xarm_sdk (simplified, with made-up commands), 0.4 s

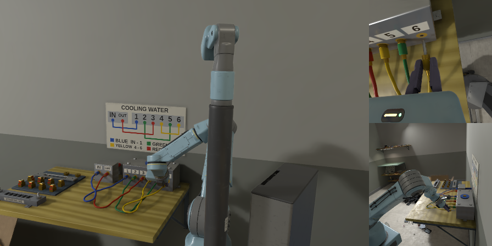R 486 -329 62, 22 -61 -76, -95 -33 -1, 15. Base. Camera -356 754 636, 55 -81 -20, -82 -57 2
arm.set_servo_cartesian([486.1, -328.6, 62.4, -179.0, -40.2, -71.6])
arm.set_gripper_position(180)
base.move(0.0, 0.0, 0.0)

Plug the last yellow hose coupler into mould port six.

arm.set_servo_cartesian([488.6, -332.4, 63.4, -179.0, -40.3, -71.1])
arm.set_gripper_position(0)
